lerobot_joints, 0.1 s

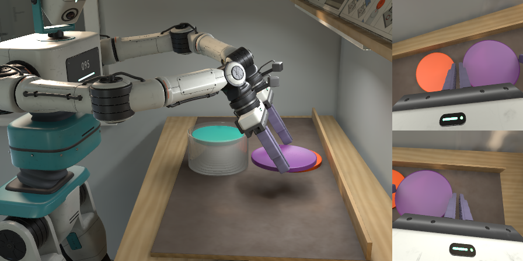R joints 91 16 -89 66 -114 72 -128, 695 -92 121, 52 0 -86, 2 -100 1, 10. L joints 99 19 -102 69 -105 65 -122, 691 110 121, 52 1 -85, 2 -100 0, 10. Torso joints 383. Base. Camera 757 -1256 603, -22 92 -32, 97 23 -2
{"right_j1.pos": 91.4, "right_j2.pos": 16.3, "right_j3.pos": -89.4, "right_j4.pos": 66.2, "right_j5.pos": -113.6, "right_j6.pos": 71.8, "right_j7.pos": -127.6, "right_grip.pos": 7, "left_j1.pos": 98.9, "left_j2.pos": 18.6, "left_j3.pos": -102.4, "left_j4.pos": 69.3, "left_j5.pos": -104.9, "left_j6.pos": 65.3, "left_j7.pos": -122.4, "left_grip.pos": 8, "t1.pos": 382.8, "forward.pos": 0.0, "left.pos": 0.0, "turn_left.pos": 0.0}

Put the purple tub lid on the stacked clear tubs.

{"right_j1.pos": 94.5, "right_j2.pos": 16.8, "right_j3.pos": -88.0, "right_j4.pos": 70.7, "right_j5.pos": -111.7, "right_j6.pos": 75.4, "right_j7.pos": -126.2, "right_grip.pos": 8, "left_j1.pos": 103.0, "left_j2.pos": 23.3, "left_j3.pos": -101.4, "left_j4.pos": 77.3, "left_j5.pos": -103.8, "left_j6.pos": 69.1, "left_j7.pos": -119.3, "left_grip.pos": 8, "t1.pos": 382.8, "forward.pos": 0.0, "left.pos": 0.0, "turn_left.pos": 0.0}
